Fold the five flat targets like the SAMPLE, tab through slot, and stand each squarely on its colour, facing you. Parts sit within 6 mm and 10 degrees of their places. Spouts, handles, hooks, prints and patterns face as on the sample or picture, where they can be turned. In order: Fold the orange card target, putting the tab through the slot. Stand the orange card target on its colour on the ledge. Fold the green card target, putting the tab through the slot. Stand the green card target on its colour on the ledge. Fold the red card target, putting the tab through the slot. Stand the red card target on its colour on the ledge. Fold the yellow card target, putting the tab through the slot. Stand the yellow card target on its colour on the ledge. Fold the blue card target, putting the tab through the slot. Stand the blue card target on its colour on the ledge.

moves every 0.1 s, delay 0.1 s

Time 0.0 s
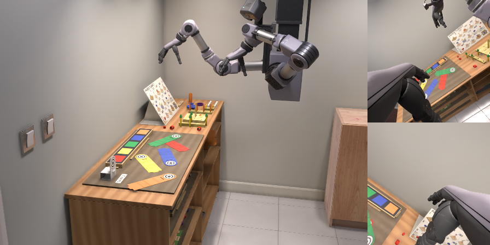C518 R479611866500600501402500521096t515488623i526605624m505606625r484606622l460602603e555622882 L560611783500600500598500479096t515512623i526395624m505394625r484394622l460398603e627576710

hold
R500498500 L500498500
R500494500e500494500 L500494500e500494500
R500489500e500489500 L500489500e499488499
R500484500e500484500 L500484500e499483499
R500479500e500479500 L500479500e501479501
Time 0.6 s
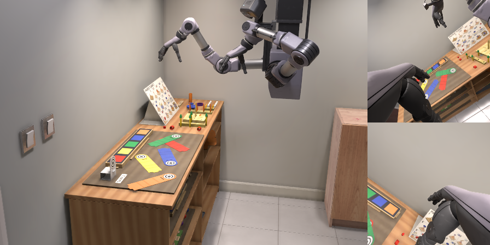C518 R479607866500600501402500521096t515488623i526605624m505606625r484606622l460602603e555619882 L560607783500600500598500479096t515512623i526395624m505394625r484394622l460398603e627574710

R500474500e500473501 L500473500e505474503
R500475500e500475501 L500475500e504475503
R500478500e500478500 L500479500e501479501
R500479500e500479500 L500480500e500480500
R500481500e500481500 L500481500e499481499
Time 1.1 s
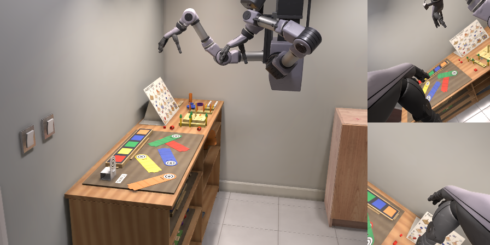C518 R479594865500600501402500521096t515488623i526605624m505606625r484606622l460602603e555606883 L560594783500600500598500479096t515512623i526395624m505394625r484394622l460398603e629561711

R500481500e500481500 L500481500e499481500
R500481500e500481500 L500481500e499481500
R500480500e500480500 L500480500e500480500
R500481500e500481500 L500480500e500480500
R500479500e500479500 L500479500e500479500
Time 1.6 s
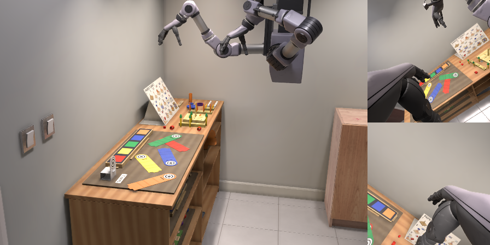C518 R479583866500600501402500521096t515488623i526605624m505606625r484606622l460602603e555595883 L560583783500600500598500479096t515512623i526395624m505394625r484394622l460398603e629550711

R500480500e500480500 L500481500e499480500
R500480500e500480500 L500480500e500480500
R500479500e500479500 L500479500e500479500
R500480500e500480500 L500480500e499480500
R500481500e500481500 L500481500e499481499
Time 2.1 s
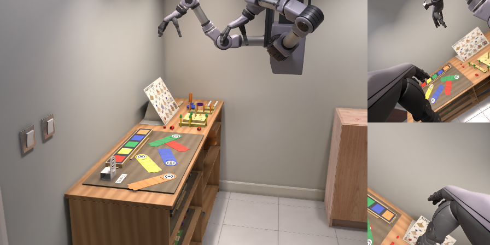C518 R479572865500600501402500521096t515488623i526605624m505606625r484606622l460602603e555584883 L560572783500600500598500479096t515512623i526395624m505394625r484394622l460398603e629539711

R500483500e500482500 L500482500e498482499
R500486500e500486499 L500486500e495485497
R500490500e500491499 L500491500e495490497
hold
L500499500
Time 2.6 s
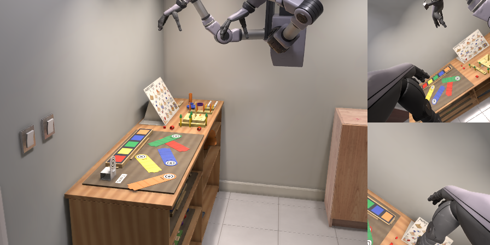C518 R479564866500600501402499521096t515488623i526605624m505606625r484606622l460602603e555575882 L560564783500600500598500479096t515512623i526395624m505394625r484394622l460398603e627530710

hold
hold
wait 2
Lm500508500r500502500
Lm500530494r502525500l502510504
Lm500553474r505555484l508539504
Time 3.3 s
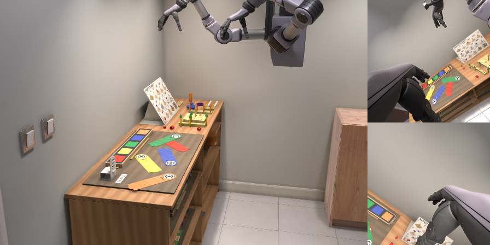C518 R479564866500600501402500521096t515488623i526605624m505606625r484606622l460602603e555575882 L560564783500600500598500479096t515512623i526395624m505398625r484395622l460398603e627530710

Li500501500m500552453r505560458l513561483
Lm500532456r502540446l510552455
Lr500512463l505526456
Li500499500m500501492r500502483
Lm500500498r500500495l500500493
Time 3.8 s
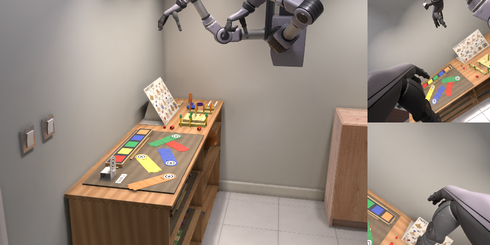C518 R479564866500600501402500521096t515488623i526605624m505606625r484606622l460602603e555575882 L560564783500600500598500479071t515512623i526396625m505457575r489459570l473463565e627530710

Ll500500496
Rr500498500
Rr502475500l502490504
Rr505445484l508461504
Rr505440458l513439483
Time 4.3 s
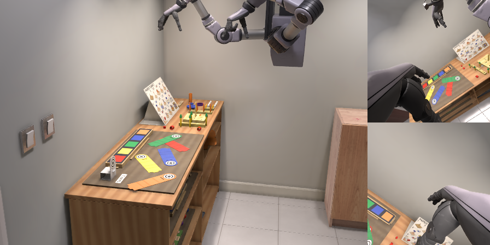C518 R479564866500600501402500521096t515488623i526605624m505606625r485592623l462596606e555575882 L560564783500600500598500479072t515512623i526395625m505456575r489460566l473463560e627530710

Rr502460446l510448455
Rr500488463l505474456
Rr500498483
Rr500500495l500500493
R499500501t500502501i500498501m500498500l500500496 L500499502501500500500t500498501i500502501
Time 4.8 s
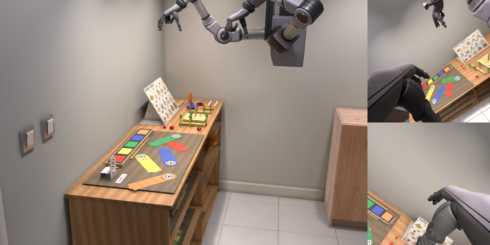C518 R479564866500600501402500521096t515488623i526605624m505606625r489540568l473537563e555575882 L560564783500600500598500479072t515512623i526395625m505456575r489460566l473463560e627530710

R496500504499503502500t500505501i499495501m500494500 L499494508507500499500t500495501i499505501
R493500508498506505500t500508501i499492501m500491500 L497489515514501498500t500492501i499509501
R489500511497510508500t500510501i499490500m500490500 L494482523521501496500t500489501i499510500
R485500515496513510500t500511500i499490500m500489500 L492474529527501495500t500488501i499510500
R482499519495515512500t500511500i499490500m500489500 L490464531534500493500i499510495
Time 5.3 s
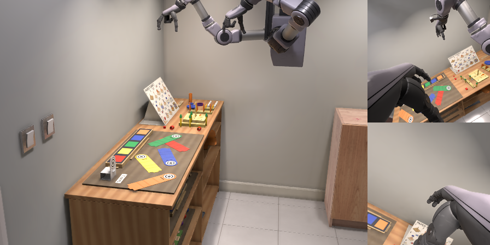C518 R474564869491600498406492533083t515497624i525595626m505596625r489540567l473537560e555577883 L559558792504597525598501478057t515504624i525406626m505456575r489460566l473463560e624532709

R480499523495517514500t500511500i499490500m500489500 L487455530540499491500i499510491
R480498526494518515500t500511500i499489500m500489500 L484448524542498489500t500499497i500505494
R482498526494517516500t500512500i499489500m500489500 L482446516541497489500t500496493i500503494
R484496527494517517500t500511500i499489500m500489500 L478444506541497487500t500493491i500501498
R485494528495516518500t500510500i499489500m500489500 L474444496541496486500t500490498i499508497m500500499r500500499l500500499
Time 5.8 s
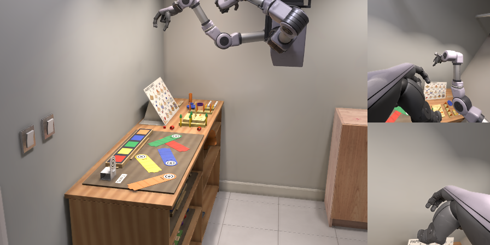C518 R463563883462592494426474562049t515515624i523579626m505579625r489540567l473537560e555583886 L551530807517553583598498481041t515493622i524418617m505456575r489460566l473463560e612541705

R486493529495515518500t500509500i499489500m500489500 L470447487539496485500t500503502i500501499
R488494529495515518500t500509500i499494500m500490500 L468450480538496484500t500500497i500499499
R490492529495514519500t500509500i499494500m500495500 L465456473536495484500t500496498i500502500
R492491528495513520500t500504500i500496500m500496500 L463463467534495484500t501484496i499512498m500500497r500500497l500499498
R494489529496513521500i500498500m500499500 L460469461534495483500t500501497i500499500m500500501r500500501l500500501
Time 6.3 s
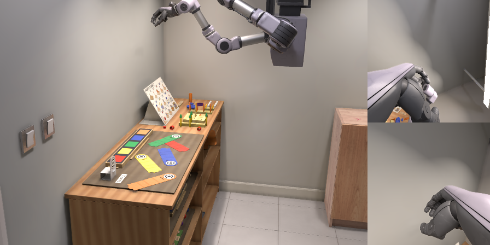C518 R455558899432574500458461582022t515528625i522566626m505565625r489540567l473537560e556591889 L534500797514482597597482483033t515487618i524421615m505456574r489460566l473463559e601553703

R496489529496511521500t500506498i500495498m500495498r500500499l500500499 L459476457533495483500t500500499i500501499m500501500r500500501l500500501
R499488528497510522500t500501500i500499500m500499500 L458484455531495484500t500496498i500504498m500500498r500500499l500500499
R500487527497509523500t500501500 L457490454530496484500t500504498i501495500m500500501r500500501l500500501
R502487524498507523500 L459497454528496484500
R504486524498506524500l500500501 L458503452528496483500l500500501
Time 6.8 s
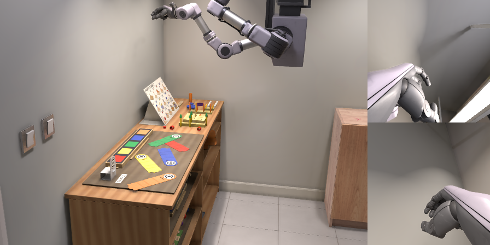C518 R453550914409540511492457590017t515531624i522563626m505563625r489540566l473537559e558599892 L510488771493429570590465474028t516483615i523424614m505457573r489460565l473463559e593565703

R507485521499505523500 L460509453526496484500
R509485520500503524500 L459515452526495484500
R510485517501501525500 L461521454525495484500
R511486514502499524500 L464526456524496484500
R513487510503496523500 L466531457524496485500
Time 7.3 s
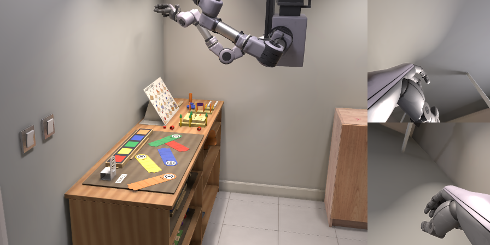C518 R457540925401497515515460590018t515530624i522563626m505563625r489540566l473537560e562607896 L487496744464411528580455460036t516489614i524418615m505457574r489460566l473462559e588574704

R514488507504493523500 L467536458524496485500
R515491502504491522500 L469540461522496485500
R515494498505489521500 L471543463522496484500
R515496494506486518500 L474546466522496484500
R514499491507483516500 L476550468522496485500
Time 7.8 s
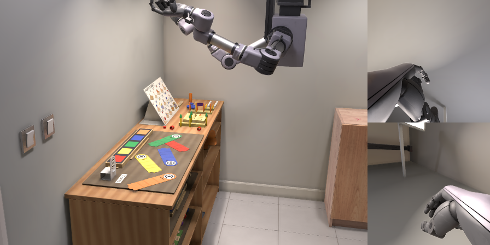C518 R465533926410457497516459590018t515530624i522563626m505563625r489540566l473537560e567616900 L469518720439422487570454445036t516489614i524418615m505457574r489460566l473462559e586583706

R513504488508481513500 L479552472521497485500
R512509485508479510500 L480556473521496485500
R510512484507479506500 L484555476520496485500
R506515484507479502500 L487552481518497486500
R503515487505484499500e510506525 L492538487513497490500
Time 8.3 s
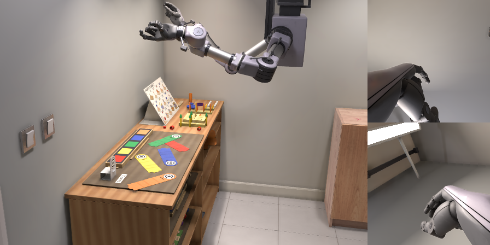C518 R472537917428445459491448585018t515530624i522563626m505563625r489540566l473537560e573624905 L457549704423453457562460432036t516489614i524418615m505457574r489460566l473462559e584592709

R503509494503491499500e508501528 L496525493508498494500
R503503500501496500500e505500520 L498519495506499495500
R502500501 L498517496506499495500
L498517496506499495500
L497518496506499496500
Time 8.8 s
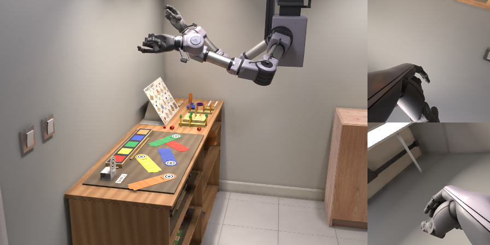C518 R474540914433446449481446582018t515530624i522563626m505563625r489540566l473537560e577625915 L455563700420470449560464428036t516489614i524418615m505457574r489460566l473462559e584595710

L498515496504499496500
L499507498502499498500
hold
L500500500
hold
hold
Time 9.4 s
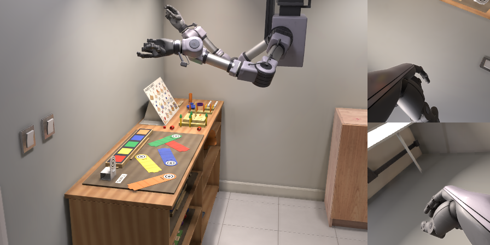C518 R474540914433447448481446582018t515530624i522563626m505563625r489540566l473537560e577625915 L454568698419476446559465427036t516489614i524418615m505457574r489460566l473462559e583597711

R500501499500499500500
R501502498501497501500
R503504497502495502500
R505506495502493502500
R506509493502491501500
R506511491503489501500
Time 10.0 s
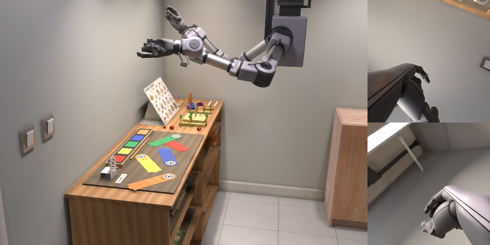C518 R475542912438446443476443579018t515530624i522563626m505563625r489540566l473537560e578626916 L454568698419476446559465427036t516489614i524418615m505457574r489460566l473462559e583597711

R506514489505486499500
R506519488505483497500
R506524486505481494500
R505530486506481491500
R504535486506480486500
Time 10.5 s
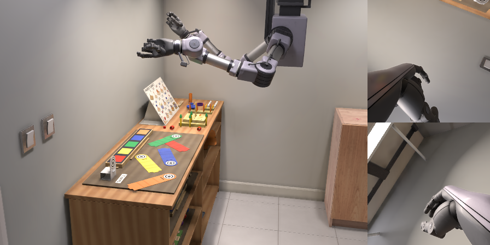C518 R479552905455454423453439564018t515530624i522563626m505563625r489540566l473537560e581630916 L454568698419476446559465427036t516489614i524418615m505457574r489460566l473462559e583597711

R503539488506480482500
R502544491505481477500
R501548495504483473500
R501549498503487470500
R501551502502490467500
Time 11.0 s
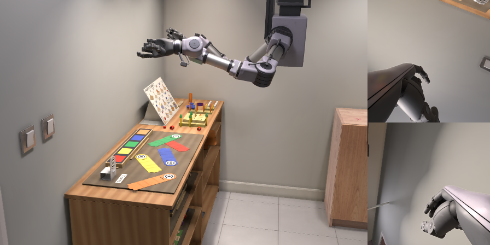C518 R481575899473475407416460535018t515530624i522563626m505563625r489540566l473537560e586634917 L454568698419476446559465427036t516489614i524418615m505457574r489460566l473462559e583597711

R501551506500494466500
R502552511499497465500
R504549514499501465500
R505545516498504467500
R506540517498507471500
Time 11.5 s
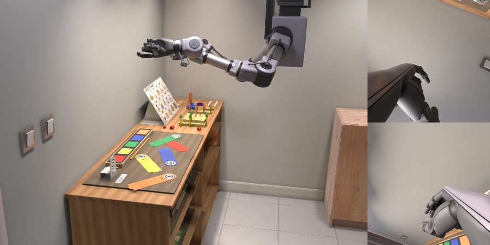C518 R483604903472492404406520526018t515530624i522563626m505563625r489540566l473537560e592638919 L454568698419476446559465427036t516489614i524418615m505457574r489460566l473462559e583597711

R506537517498508474500
R506531516498508478500
R506525515498508481500
R506518512499507486500
R504512508500505490500
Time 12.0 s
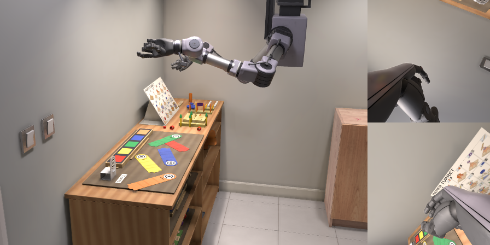C518 R485624912458504410429561536018t515530624i522563626m505563625r489540566l473537560e596640919 L454568698419476446559465427036t516489614i524418615m505457574r489460566l473462559e583597711

R502507504500503495500
hold
hold
R500499500500500500500
hold
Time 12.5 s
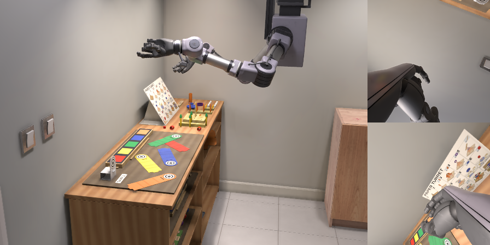C518 R486627914453508412438567539018t515530624i522563626m505563625r489540566l473537560e596641919 L454568698419476446559465427036t516489614i524418615m505457574r489460566l473462559e583597711

L500502500501500499500
L499517497505499496500
L498551492515497488500
L500597491529494478500
L511638498541491468500
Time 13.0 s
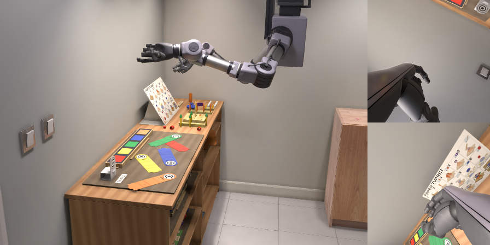C518 R486627914453508412438567539018t515530624i522563626m505563625r489540566l473537560e596641919 L454579696419489442558468425036t516489614i524418615m505457574r489460566l473462559e583599711

L529666514549489459500
L551671535551488454500
L568654554550489454500
L573622561544490458500
L567589557536492464500
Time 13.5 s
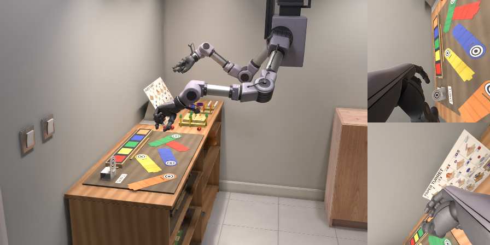C518 R487627915453508412438567540018t515530624i522563626m505563625r489540566l473537560e596641919 L476666710460585464561495421036t516489614i524418615m505457574r489460566l473462559e587618720

L548552543524495474500
L524522522512498487500
L507505506504500496500
L500499499501500499500
hold
